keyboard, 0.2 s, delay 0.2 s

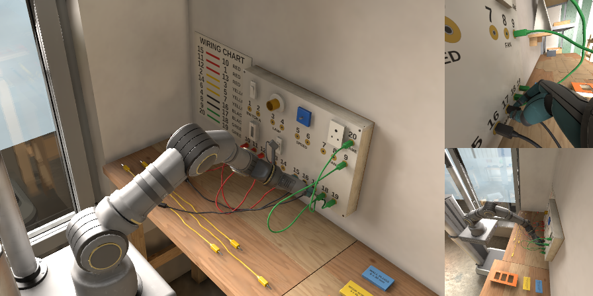R 245 863 1044, 61 62 50, 63 0 -78, 0, tips 10 32 104, 13 50 105, 6 37 53. Base. Camera 993, 0 57 82, 100 0 0

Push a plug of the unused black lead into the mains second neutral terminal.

> a3 r1 s5 thumb -4 -22 10 index -4 22 11
